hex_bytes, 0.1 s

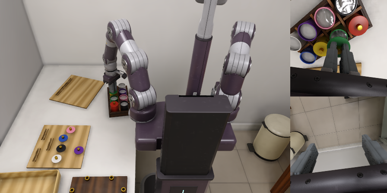R 457 959 1045, 0 100 0, -100 0 -1, 94. L -182 936 1103, 0 100 -1, -59 -1 -81, 12. Base. Camera 1072, 1 67 74, 100 -1 0

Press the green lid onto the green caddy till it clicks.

8008008008008008000007FF7FD85B800800800FFF800800800
